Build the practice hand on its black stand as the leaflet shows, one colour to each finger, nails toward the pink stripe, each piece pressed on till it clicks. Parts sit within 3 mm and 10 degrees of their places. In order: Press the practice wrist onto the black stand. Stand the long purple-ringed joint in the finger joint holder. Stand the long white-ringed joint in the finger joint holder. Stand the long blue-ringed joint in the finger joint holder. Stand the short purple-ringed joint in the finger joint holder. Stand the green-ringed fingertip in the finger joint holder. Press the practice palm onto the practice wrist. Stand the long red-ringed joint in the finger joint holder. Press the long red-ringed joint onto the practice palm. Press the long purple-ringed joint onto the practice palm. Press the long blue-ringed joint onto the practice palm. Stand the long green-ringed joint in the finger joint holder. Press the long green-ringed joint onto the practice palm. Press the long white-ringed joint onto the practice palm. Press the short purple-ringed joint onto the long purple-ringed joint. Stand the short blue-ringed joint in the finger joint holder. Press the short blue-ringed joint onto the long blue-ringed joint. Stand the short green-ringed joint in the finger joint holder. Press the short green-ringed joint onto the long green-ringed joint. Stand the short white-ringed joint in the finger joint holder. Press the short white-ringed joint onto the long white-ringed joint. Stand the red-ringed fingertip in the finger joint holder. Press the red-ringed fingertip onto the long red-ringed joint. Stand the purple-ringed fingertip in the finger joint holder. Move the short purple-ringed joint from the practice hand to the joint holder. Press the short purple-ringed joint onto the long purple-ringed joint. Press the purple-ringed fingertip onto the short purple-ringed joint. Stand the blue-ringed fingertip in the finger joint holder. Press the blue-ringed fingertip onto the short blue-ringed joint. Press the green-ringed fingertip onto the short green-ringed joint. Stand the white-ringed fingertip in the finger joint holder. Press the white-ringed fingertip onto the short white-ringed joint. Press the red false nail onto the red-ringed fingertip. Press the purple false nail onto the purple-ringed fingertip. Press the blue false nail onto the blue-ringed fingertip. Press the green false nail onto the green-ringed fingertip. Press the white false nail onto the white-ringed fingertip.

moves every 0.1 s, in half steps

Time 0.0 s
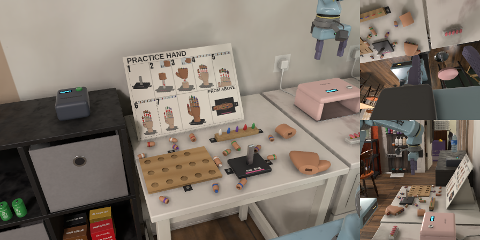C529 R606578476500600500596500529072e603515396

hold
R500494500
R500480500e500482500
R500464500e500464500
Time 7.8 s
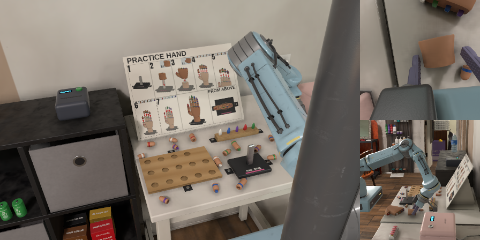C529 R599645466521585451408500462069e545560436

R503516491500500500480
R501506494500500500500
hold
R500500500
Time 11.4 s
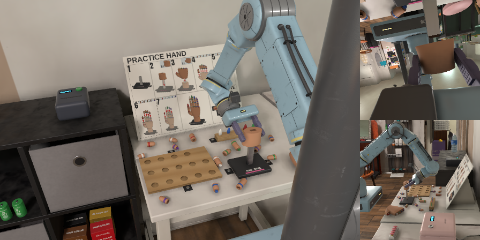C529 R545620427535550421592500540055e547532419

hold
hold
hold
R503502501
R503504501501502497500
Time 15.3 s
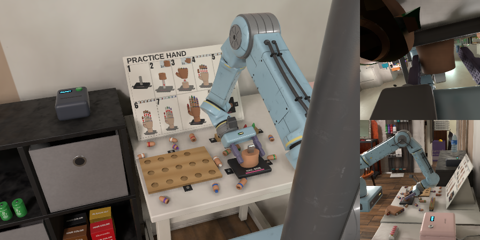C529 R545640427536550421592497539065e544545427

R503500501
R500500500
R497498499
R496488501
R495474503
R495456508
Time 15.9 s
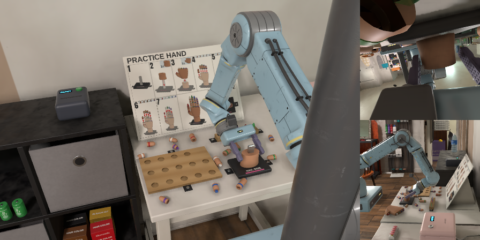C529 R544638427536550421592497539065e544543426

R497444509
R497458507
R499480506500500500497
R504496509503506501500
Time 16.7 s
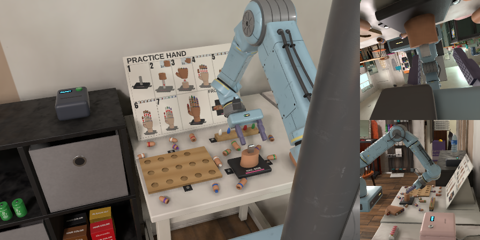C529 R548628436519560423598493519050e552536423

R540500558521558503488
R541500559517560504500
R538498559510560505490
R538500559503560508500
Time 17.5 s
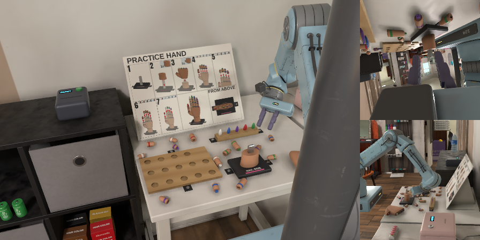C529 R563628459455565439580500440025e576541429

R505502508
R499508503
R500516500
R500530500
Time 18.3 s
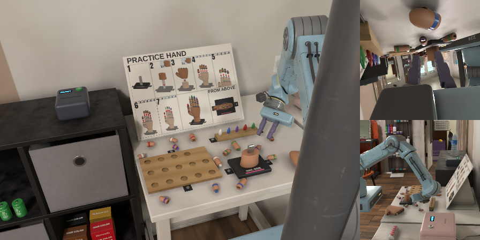C529 R564639460452564441578500437025e577549433

R500516500
hold
hold
hold
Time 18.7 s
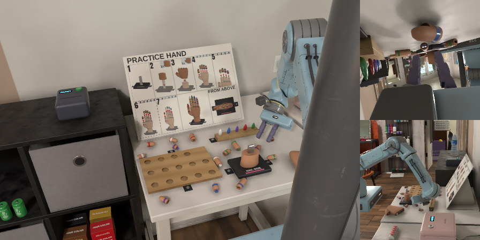C529 R563641460452564441577500436025e577550434

R497504495
R493508490
R485516481501500502500
R480524477
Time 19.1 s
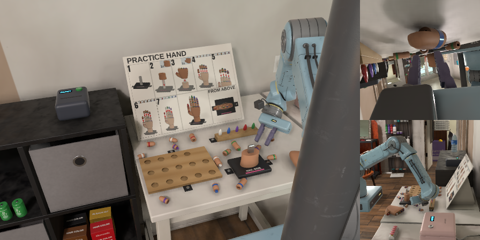C529 R562643458451564441577500437025e576550434

R484522482
R491514489500502500485
R497504495
hold
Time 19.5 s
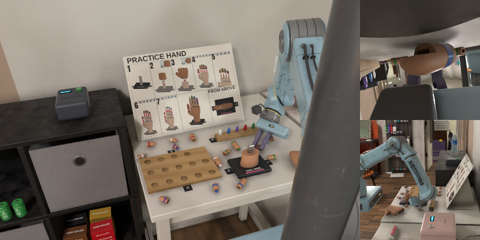C529 R559646455451564442577501436015e575550434

hold
hold
R500500500500500500493
hold
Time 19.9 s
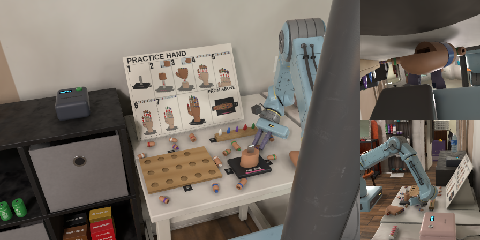C529 R559646455451564442577501436014e575550434

R499490498499500498500
R496476498499500496500
R487458494502504484500
R475448490504508469500
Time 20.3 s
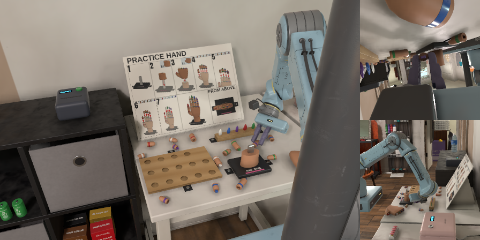C529 R558640455455569443575494434014e572545432

R457460485507512452500
R448482482510516441500
R445494481513520436500
R446496480516522437500
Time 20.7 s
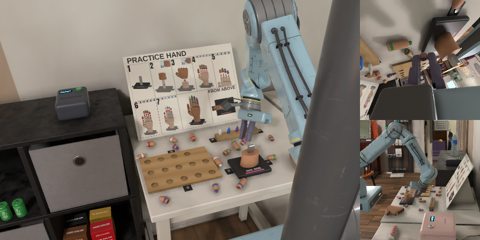C529 R547636450483587454558471424014e549533420

R448498479518522440500
R449500481520522442500
R448500482522522443500
R449500481524522446500
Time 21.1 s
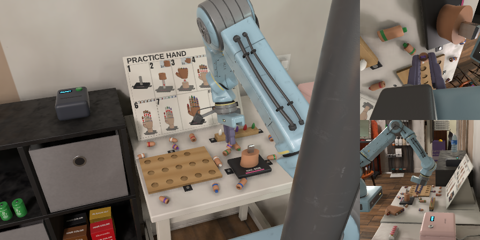C529 R535636446517594469529465411014e524530406

R449500481528524448500
R448500482530524447500
R444502479534524447500
R444502477537522447500
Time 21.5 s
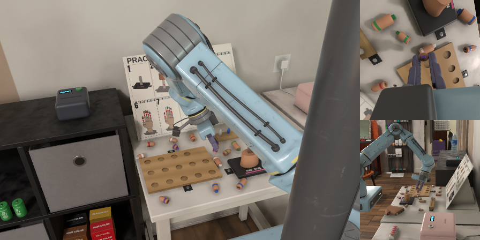C529 R524636442549586485501482402014e499539388

R452508481533518455500
R465516487526512466500
R481518493516506480500
R492516495507504493500
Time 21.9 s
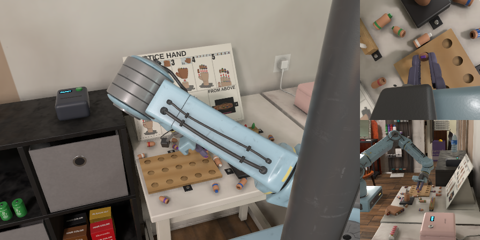C529 R517639439566575494491500400014e483553375

R497510499502502499500
hold
hold
hold
R503502501
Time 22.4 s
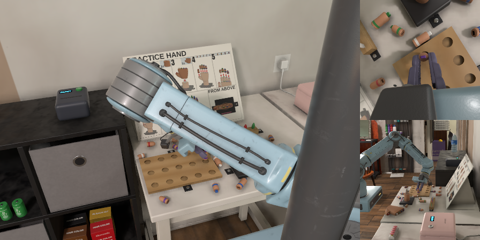C529 R517640439566575494491500400014e483554375

R503504501
R503512501
R502516499
R500514500
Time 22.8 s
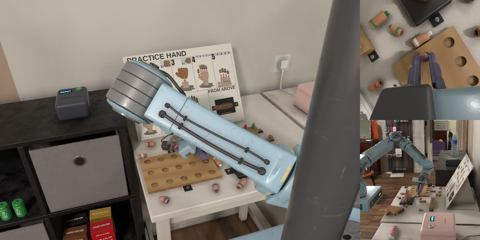C529 R518642439566575494491500400014e482556376

R500510500
R500506500
hold
hold
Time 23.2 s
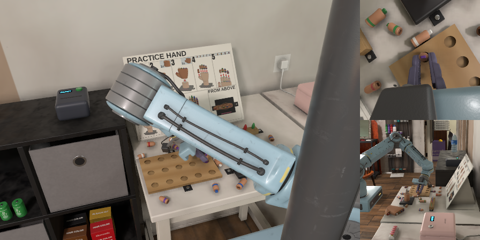C529 R518643439566575494491500400014e482557376

R500500500500500500511
hold
hold
hold
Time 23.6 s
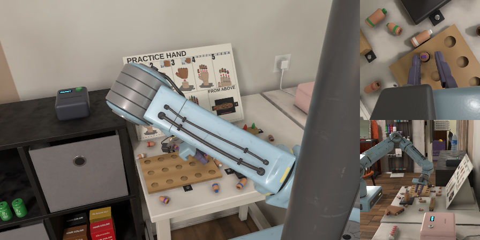C529 R518643439566575494491500400026e482557376

hold
R499500503
R499498506
R499490506
R499478503499498503504
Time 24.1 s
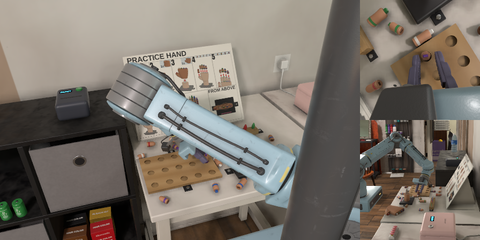C529 R518642440566575494491500400026e482556377

R501466502497494514500
R505460504494488528509
R515472505491480544500
R525490505489472557511
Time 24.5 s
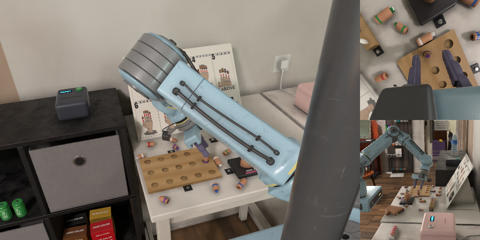C529 R519636441550587496501495400038e492541378

R528500506493470562500e615400549
R526500507498470559506e613422548
R520508506500474548500e598446548
R517516504500480536500
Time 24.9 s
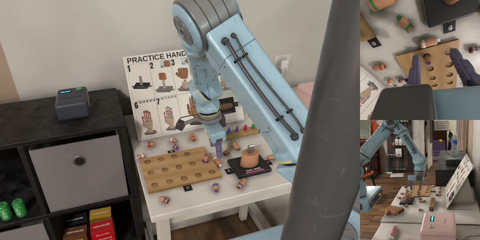C529 R524636442510599499524497403051e515524389

R508518502500488522500
R503514501
R500508500
R500504500501500502500
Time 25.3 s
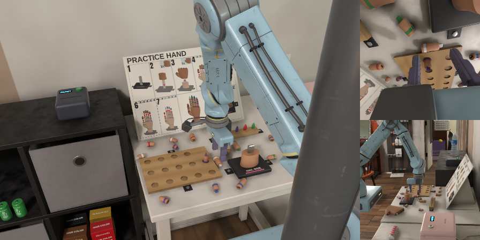C529 R525639442500600500530500405051e522522394

hold
hold
R499506498499502498500
R498514497499504498500
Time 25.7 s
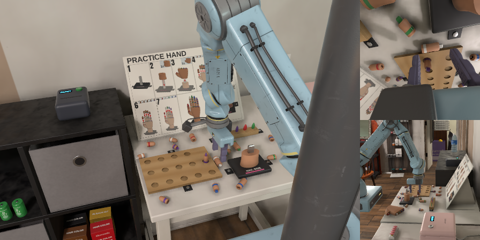C529 R526640442500600500529500404051e522522395

R499528498
R499538498500502500500
R500532500
R500518500500500500489
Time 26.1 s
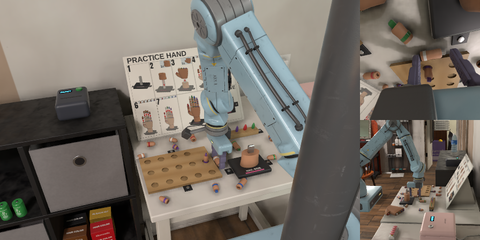C529 R525647442500600500527500404051e521526398

hold
R500502500
hold
R500498500
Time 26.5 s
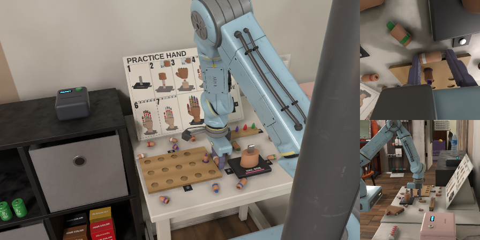C529 R525648442500600500528500404043e521527399

R500492500500500500495
R501478502500498500500
R514452510500488500500
R528428520500474500500
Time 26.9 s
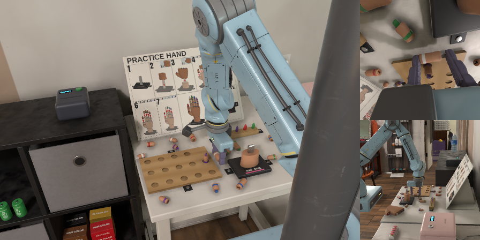C529 R526642443500600500531500405043e523523396

R548420538500454500500
R565426553500438500500
R577456560499428498500
R581490562499422498500
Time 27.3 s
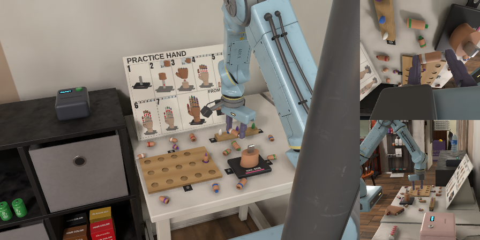C529 R540627453500600500569500428043e537517397

R578532561500424500500
R575562556500430500500
R556580542500446500500
R535582528502466499500
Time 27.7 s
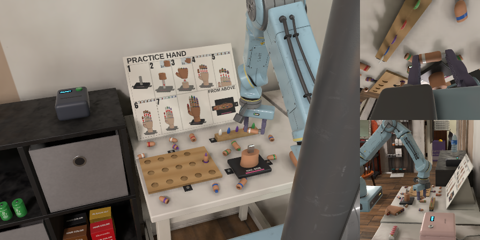C529 R554636464500600499594499467043e550525413

R516560513503484501500
R505534504
R499514498500500500500
hold
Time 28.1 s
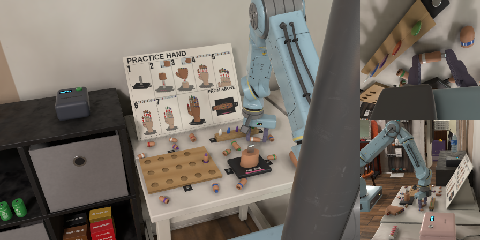C529 R557647466500600500597500478043e552530419

hold
hold
R500500500500500500510
hold
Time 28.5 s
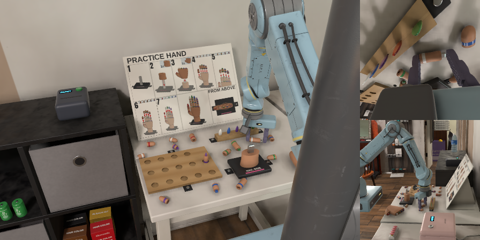C529 R557647466500600500597500478049e552530419

hold
hold
R498500501
R496500501
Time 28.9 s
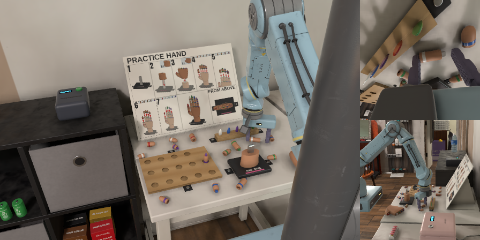C529 R557647467500600500597500478053e552530419

R496494501
R498482501
R498472501
R500466500
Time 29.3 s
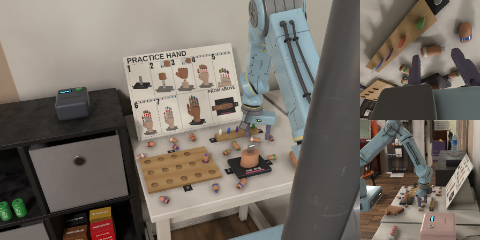C529 R556643467500600500598500478053e552528417

R502472499501492502497
R503488498502480506500
R509498496505462511496
R516502492506442517500
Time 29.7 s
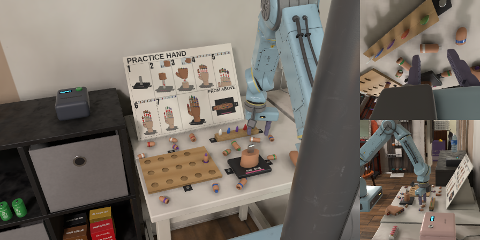C529 R557640466494600501600506499046e557525415

R520500490511430521494
R521500491517428522500
R520500490520426520495
R520500490523426521500
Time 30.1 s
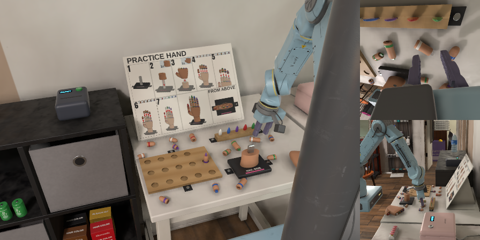C529 R562640464476597506583517553035e580524414

R518500491526428521495
R522500490530428521500
R520502490534430519496
R518502491533436517500
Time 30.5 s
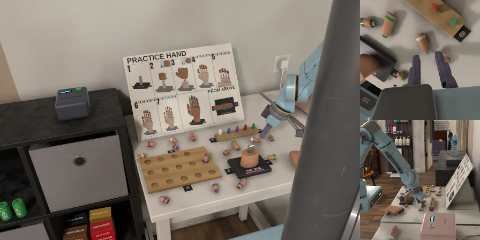C529 R566640462458590510541509591026e606529411

R513500494525452512500
R509500496517472508500
R503502498509486503500
hold
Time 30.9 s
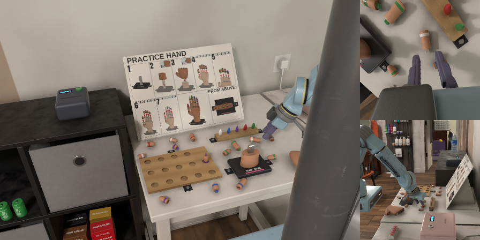C529 R567640461452587511522500598026e618535408

hold
hold
R499504503
R496512505499502503500
R487522506
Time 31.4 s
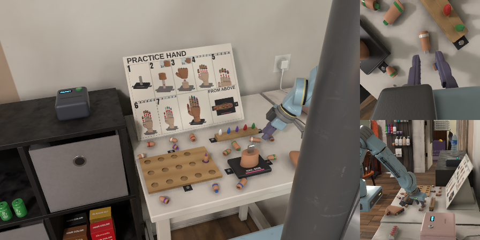C529 R567642462451587511522500597026e619536409

R483530506
R486526504
R492514503500500500485
R496506501
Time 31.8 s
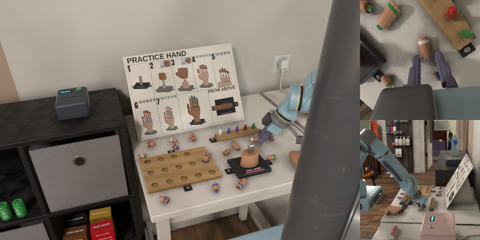C529 R564646463451586511523501597025e618540413

hold
hold
hold
R500500500500500500493
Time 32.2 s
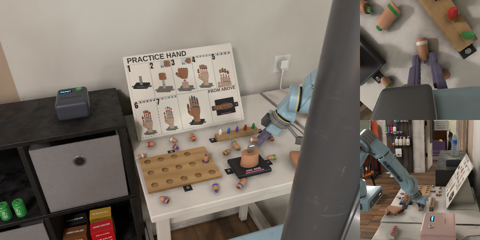C529 R564647463451586511523501597016e618540413

R500498500
R499486498501500497500
R495472496501500494500
R479456483498500482500
